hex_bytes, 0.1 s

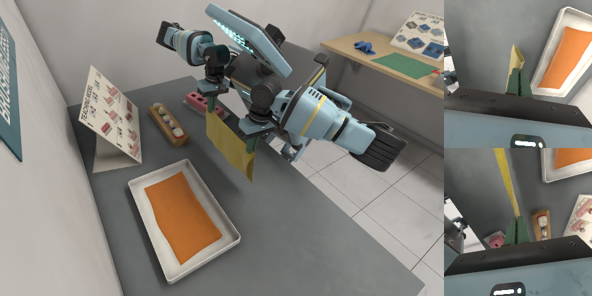R -22 535 770, -8 99 -6, -85 -10 -52, 2. L 116 535 549, -9 100 -5, -85 -10 -52, 3. Base. Camera 751, 3 70 72, 100 -4 0

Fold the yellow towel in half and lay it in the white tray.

800800800800800800F54800800800800800800F52800800800
